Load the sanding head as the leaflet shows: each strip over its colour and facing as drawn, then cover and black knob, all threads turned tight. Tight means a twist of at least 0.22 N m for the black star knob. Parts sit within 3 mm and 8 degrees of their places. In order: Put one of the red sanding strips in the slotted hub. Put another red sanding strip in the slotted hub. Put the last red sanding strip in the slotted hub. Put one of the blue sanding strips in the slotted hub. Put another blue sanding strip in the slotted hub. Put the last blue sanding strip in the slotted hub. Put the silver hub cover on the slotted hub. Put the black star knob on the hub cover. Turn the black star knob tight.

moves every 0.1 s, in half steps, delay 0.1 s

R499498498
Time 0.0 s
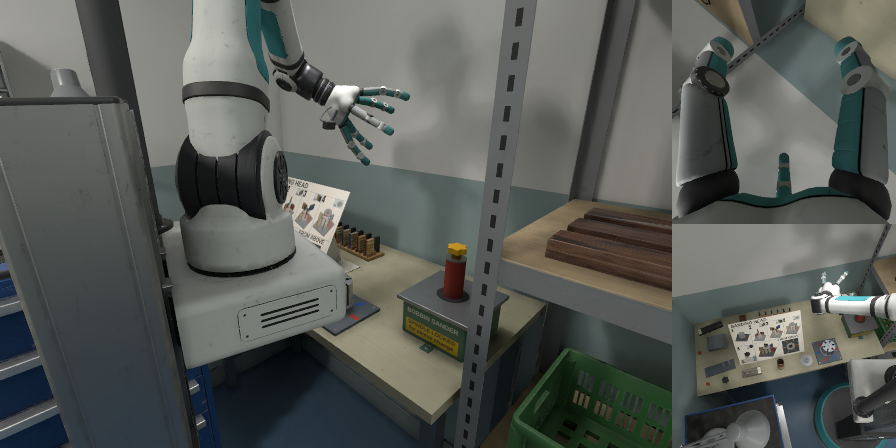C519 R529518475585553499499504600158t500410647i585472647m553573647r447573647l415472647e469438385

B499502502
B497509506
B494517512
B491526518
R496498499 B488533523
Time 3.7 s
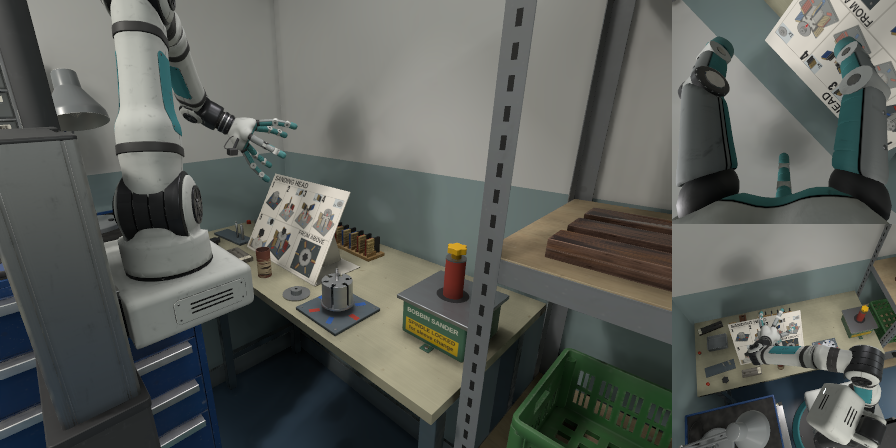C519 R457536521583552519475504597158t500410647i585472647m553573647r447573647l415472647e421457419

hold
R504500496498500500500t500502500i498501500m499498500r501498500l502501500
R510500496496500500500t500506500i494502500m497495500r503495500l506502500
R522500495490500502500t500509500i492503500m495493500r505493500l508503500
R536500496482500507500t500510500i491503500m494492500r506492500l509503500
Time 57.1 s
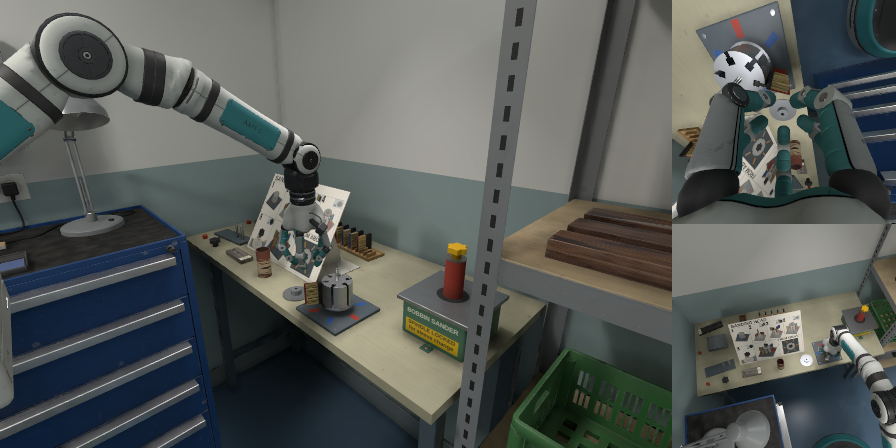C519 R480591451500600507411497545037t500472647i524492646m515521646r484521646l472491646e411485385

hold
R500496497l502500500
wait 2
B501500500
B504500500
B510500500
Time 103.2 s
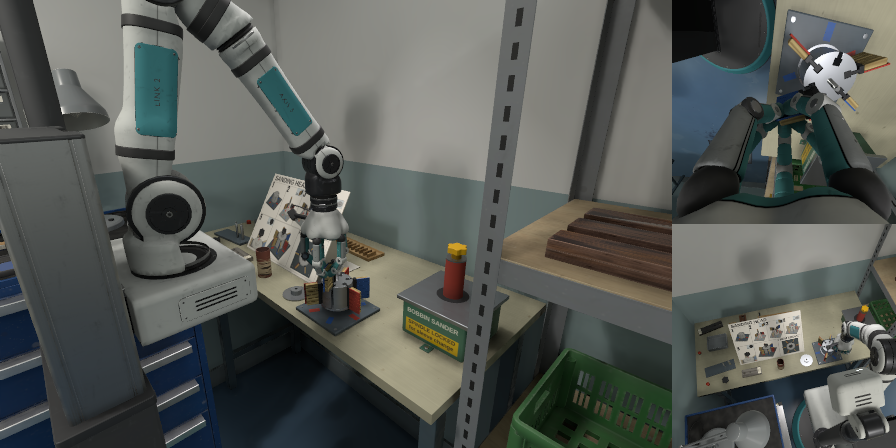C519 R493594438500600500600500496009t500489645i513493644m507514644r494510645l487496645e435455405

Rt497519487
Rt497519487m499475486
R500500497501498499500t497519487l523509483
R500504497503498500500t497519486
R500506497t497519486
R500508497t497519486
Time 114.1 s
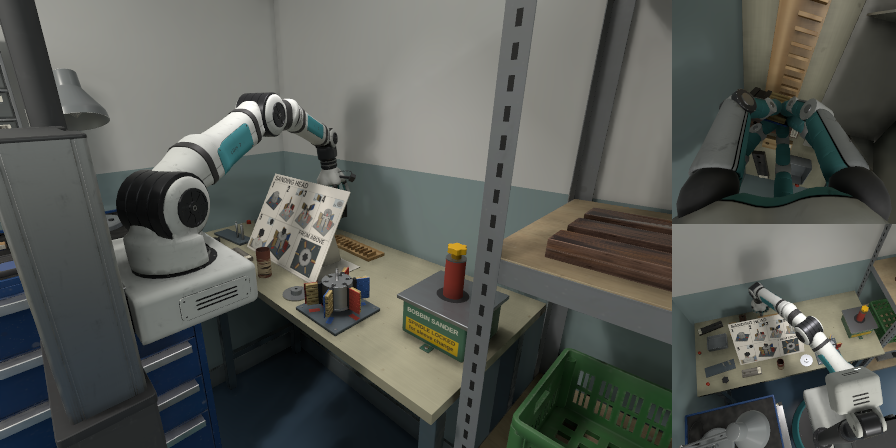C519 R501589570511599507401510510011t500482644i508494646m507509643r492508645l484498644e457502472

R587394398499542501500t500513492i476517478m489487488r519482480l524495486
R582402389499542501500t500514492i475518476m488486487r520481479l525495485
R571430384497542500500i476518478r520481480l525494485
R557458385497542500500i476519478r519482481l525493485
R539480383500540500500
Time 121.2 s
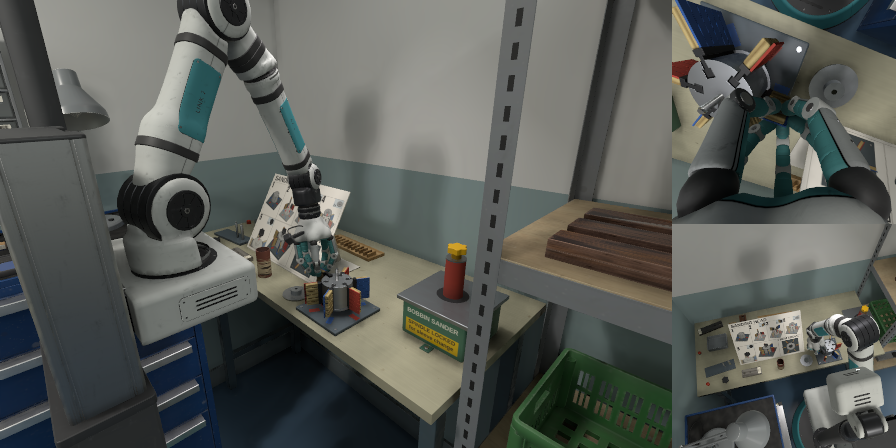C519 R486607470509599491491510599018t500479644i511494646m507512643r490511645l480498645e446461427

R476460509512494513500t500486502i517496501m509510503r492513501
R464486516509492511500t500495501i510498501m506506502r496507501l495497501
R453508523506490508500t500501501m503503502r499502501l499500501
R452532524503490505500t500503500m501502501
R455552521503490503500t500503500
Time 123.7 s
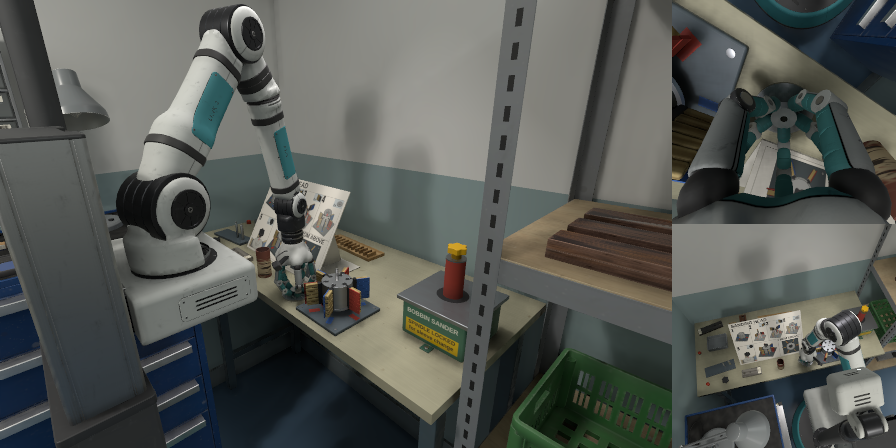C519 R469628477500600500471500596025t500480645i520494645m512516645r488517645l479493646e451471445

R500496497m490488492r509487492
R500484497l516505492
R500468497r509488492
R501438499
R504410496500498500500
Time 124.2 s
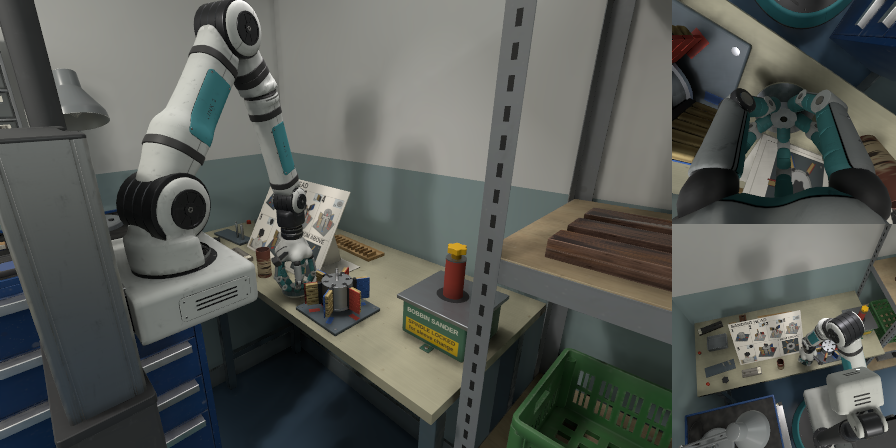C519 R469622477500600500471500596025t500480645i520494645m512516645r488516645l480493646e448467439

R513394488500496500500
R528394477500492500500
R550402461500486500500
R568414448499482501500
R578442438499480501500
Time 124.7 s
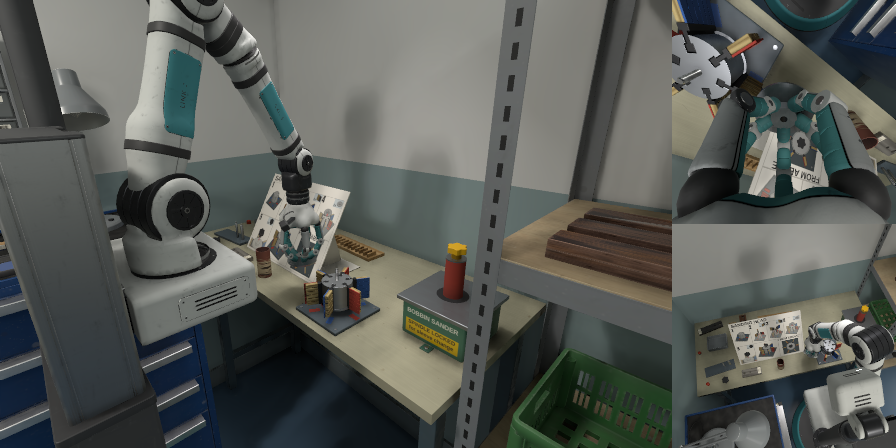C519 R479595470500600501461499592025t500480645i520494645m512516645r488516645l480493646e438456416

R580470440499480499500
R573492444499480499500
R562502454499482499500
R547512464499488499500
R532518475499492499500
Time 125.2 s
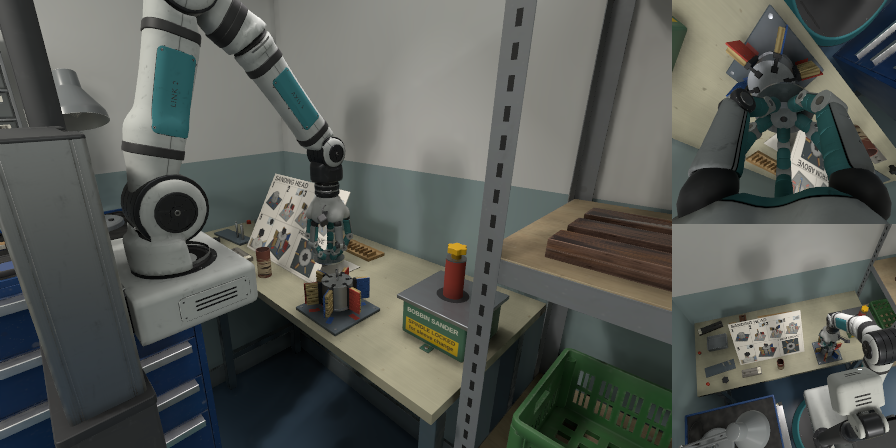C519 R496593457500600500447500585025t500480645i520494645m512516645r488516645l480493646e442456412

R519516485
R508510491500498500500
hold
hold
R500498497
hold
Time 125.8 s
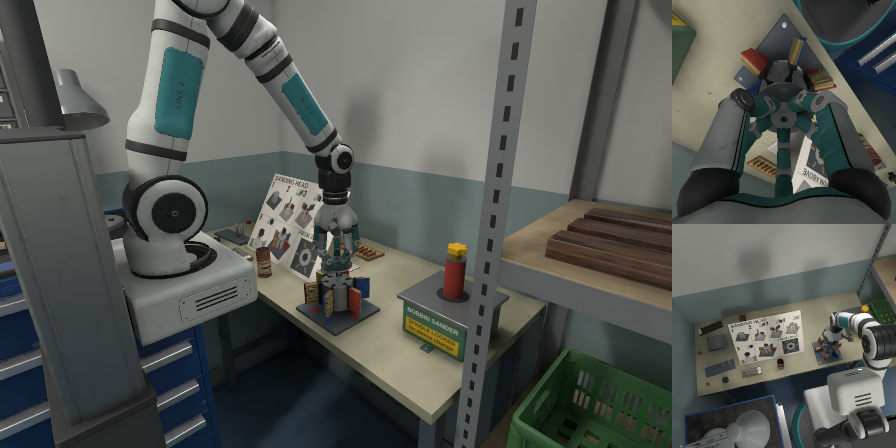C519 R499595455500600500445500584025t500480645i520494645m512516645r488516645l480493646e445457414

hold
Ri484504492m490489493
hold
R500502497499500499500
R500506497
R499510499
R500510497
R500510497
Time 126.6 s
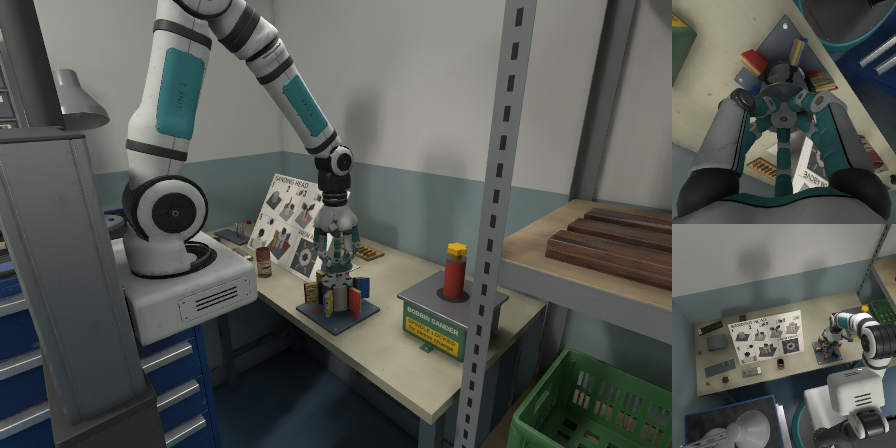C519 R499597455500600499445501584025t500480645i520494646m512516645r488516645l480493646e446458415

R500510497501500499500
R500510497
R500510497
R500510497i484503491m489489492r509489493l517504491
R500510497
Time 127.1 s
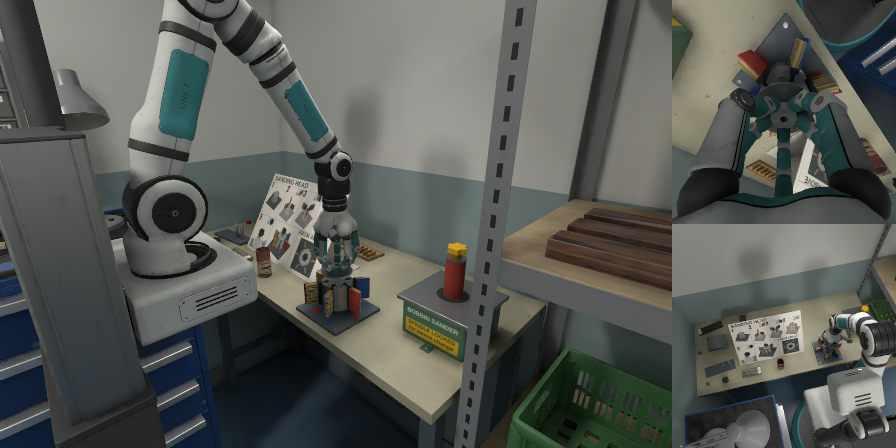C519 R499600455501600500445501584025t500480645i520494646m512516645r488516645l480493646e448458416

R500510497
R500510497
R500510497
R500508497
R500508497
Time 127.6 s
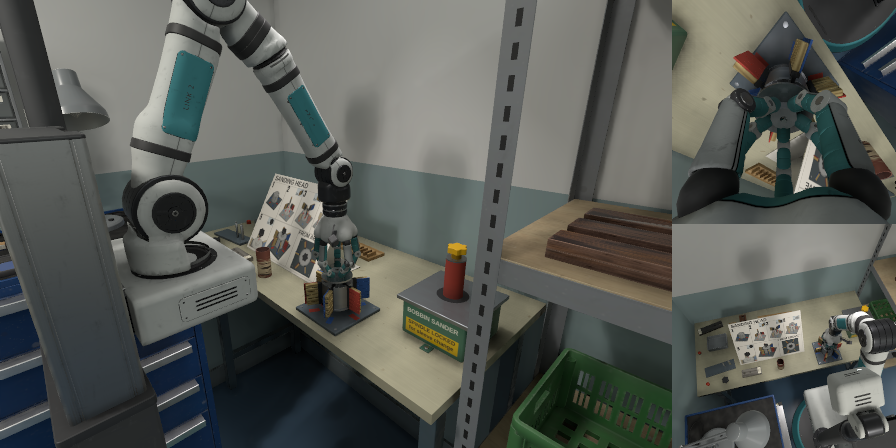C519 R499603455501600500445501584025t500480645i519494645m512516645r487516645l480493646e450459418

R500508497
R500508497
R500506497
R500504497
R500502497
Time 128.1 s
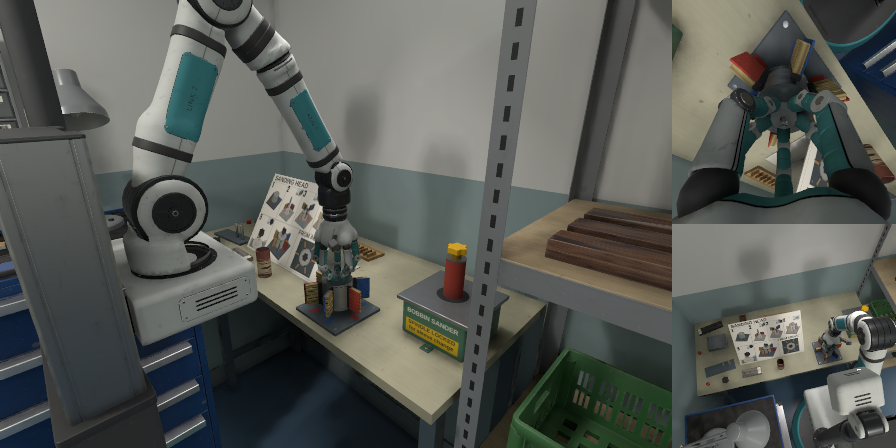C519 R499606455501600500445501584025t500480645i519494645m512516645r487516645l480493646e452460419

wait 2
R500502497t500505498i492501496m495494497r505494497l509503496
Rt500499500i499500500m500499500r500499500l501500500
Ri501500500m500501500r500501500l499500500
R500500497i499500500m499500500r500500499l501500500
R500488497i499500500m500500499l500500499
R499472499i500500499r500500499
R496454502500498500500t500496500i503499499m502503499r498503500l497499499
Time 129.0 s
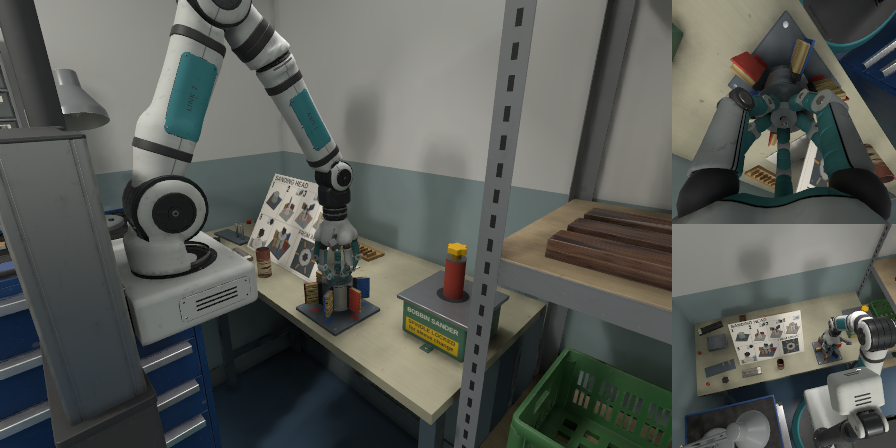C519 R499603455501600500445501584028t500478646i521493646m513518646r486518645l478492646e450459418

R491444508501496501500t500490500i509497499m505508500r495508500l492497500
R475458523501492501500t500488501i512496501m507510501r494509501l489497501
R454478543500488500500t500492501i508497501m505507501l492498501
R432494565499480501500l496499501
R416498583500474503500
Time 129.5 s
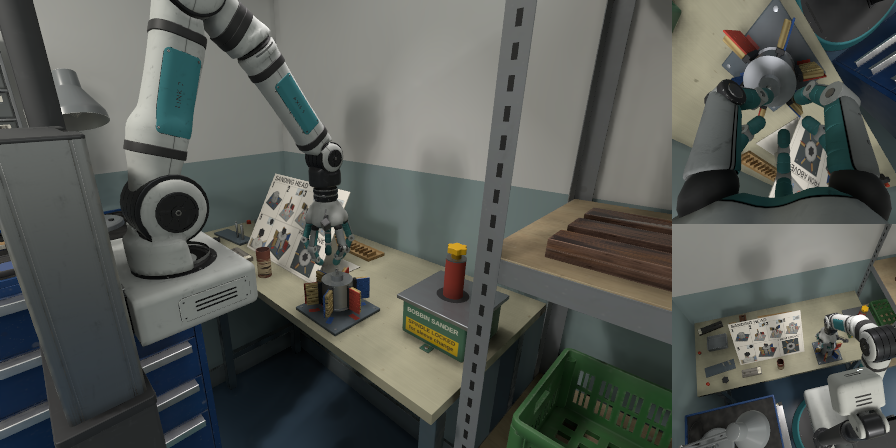C519 R489595464501600500437501578051t500466646i532490646m519527646r480527646l468489646e441457415

R407500594501472501500
R401498597501470501500
R401498597501470501500
R401498597501470501500
R400500598501470501500
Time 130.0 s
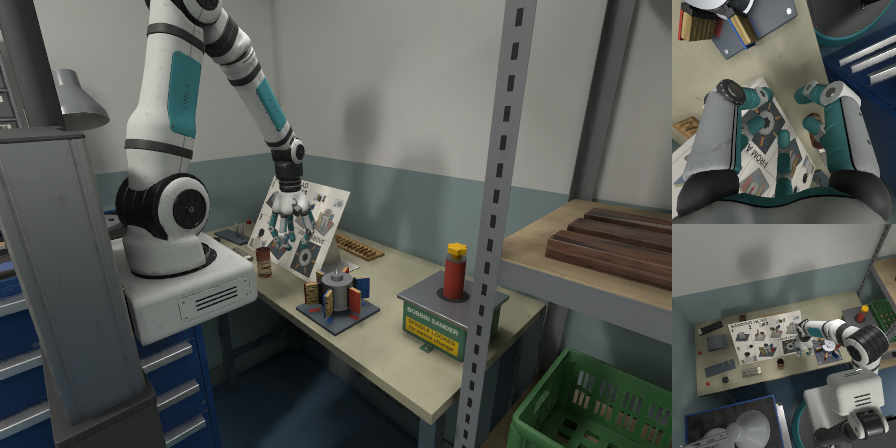C519 R464595490501600499419501558052t500466647i532490646m520527646r480527646l467489647e436459426

R400500598501470501500
R400500598501468501500
R400498598503468503500
R400498598502470504500
R401498597500470503500
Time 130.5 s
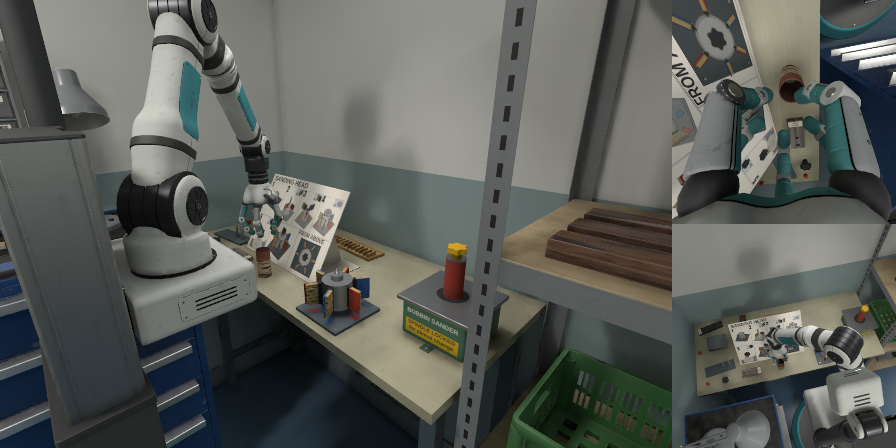C519 R437595517501600499406501533052t500466647i532490646m520527646r480527646l467489647e430465441

R403500598501470501500
R400500598501470501500
R400498598501470501500
R400498598501470501500
R402498595501470501500
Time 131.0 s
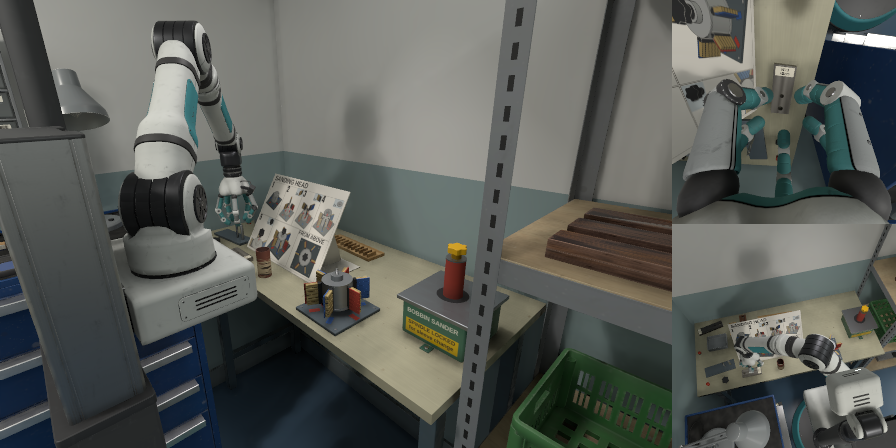C519 R411595544501600499400501506052t500466647i532490646m520527646r480527646l467489647e419477459

R405500592501470501500
R412508588503474503500
R420520579503476503500
R435546565501480501500
R447568552501484501500
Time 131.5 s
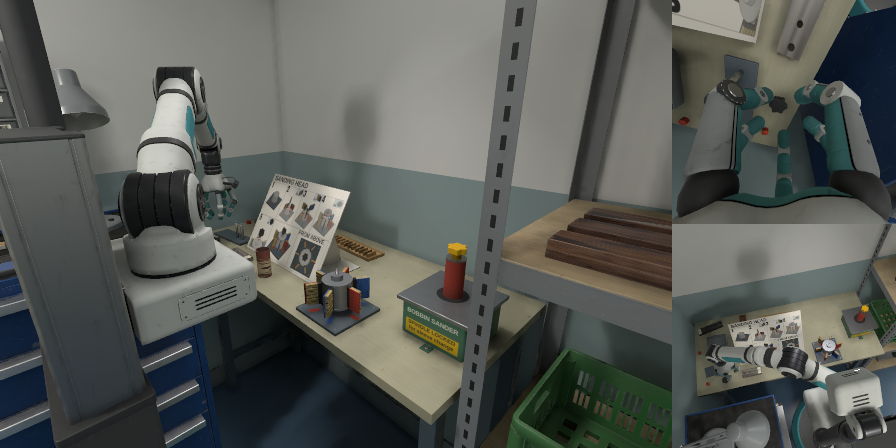C519 R388600567500600499402500482052t500466647i532490646m520527646r480527646l467489647e409499475

R463574536501488501500
R477562523503492500500
R488540511
R495520503
R500506500501500501500
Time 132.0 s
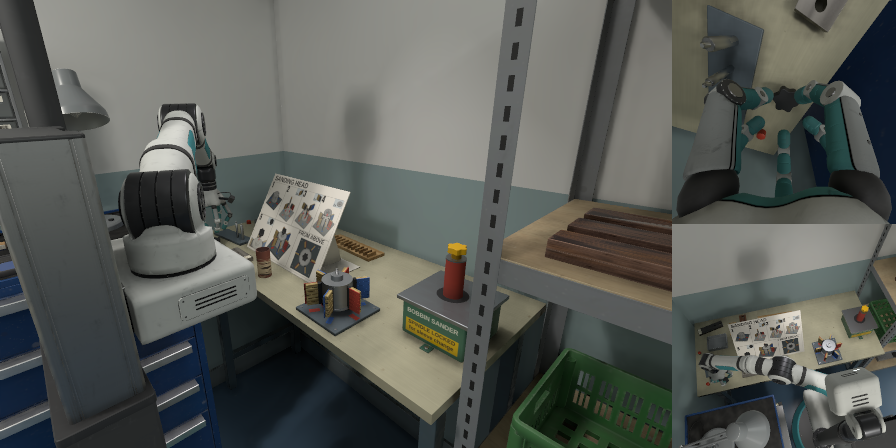C519 R382614573501600499403501476052t500466647i532490646m520527646r480527646l467489647e405514481

hold
hold
hold
R497522495500496500500
R497546495500494500500
R498550493
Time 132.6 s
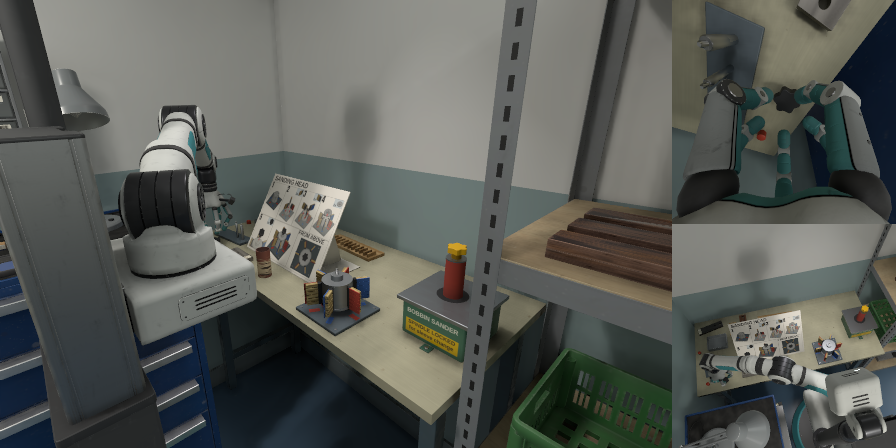C519 R382618573500600500403500474052t500466647i532490646m520527646r480527646l467489647e405517482

R500536497t500502500i500500501r501500501l502501500
R501522496t500505500i496501501m498497501r503497501l505502500
R501510496t500508500i493502500m496494500r505494500l508503500
R500502497t500510500i490503500m494491500r506491500l510503500
R500500497t500511500i489504500m493490500r506491500l511503500
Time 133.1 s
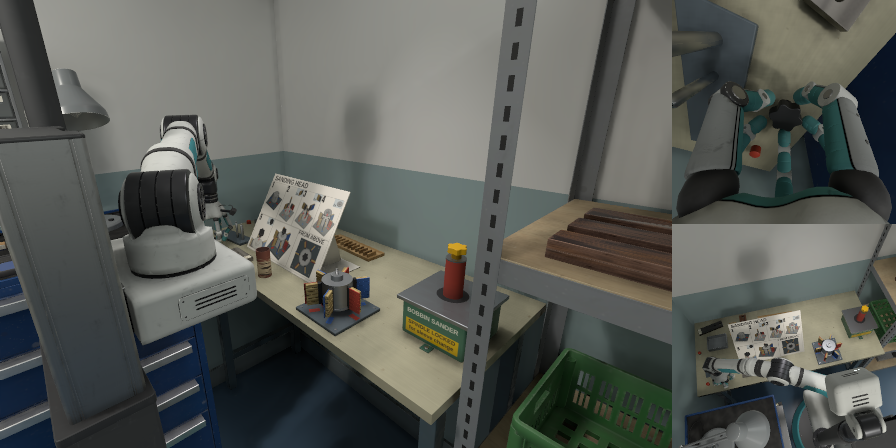C519 R382626573500600500404500474041t500472647i527491647m517524647r483524647l473491647e405520483

Rt500502499i497501498m498497498r502497498l504501498
Rt500509494i487504492m491489492r509488492l513504492
Rt500517489i477508484m485480484r515479484l523508484
Rt500520488i473509482m483477482r517477482l527509482
Ri474509484m483477483
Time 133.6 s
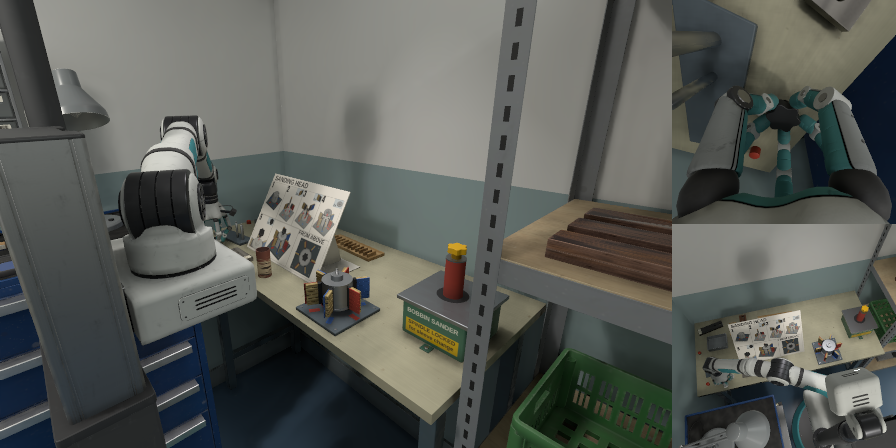C519 R382626573500600500404500474034t500476646i523492645m515521646r485520646l477492646e405521483

Rt500518490l525509484
Rt500513493i482507490m488483489r513484489l518506490
R500496497t500512494i483507491m489484490r512485490l517506491
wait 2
R500482494
R501464496
R504434493
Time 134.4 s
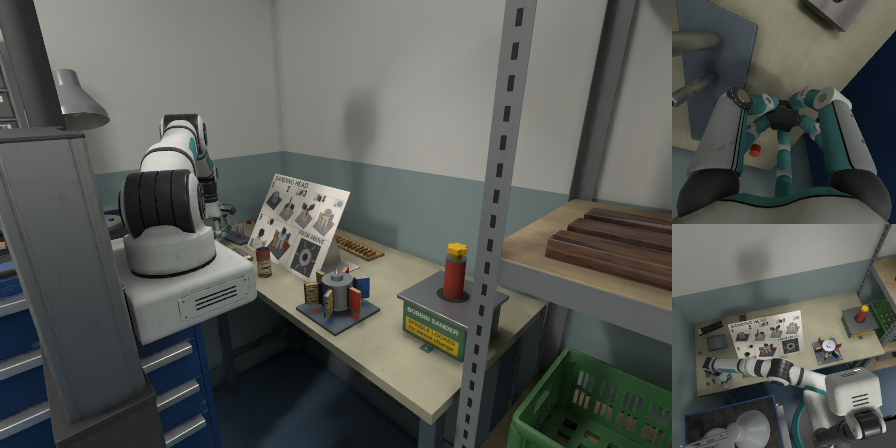C519 R382622573500600500404500474034t500476646i524492646m516521646r485520646l477492646e405518482

R509408487
R525392472t500514493i481508490m487482489r513484489l519507490
R544394453500498500500i480508489m487481488r514483488l520507489
R568410432t500516492i478509488m486480487r515482487l521507488
R585432413500498500500t500517490i476510485m484478484r516480484l524508485
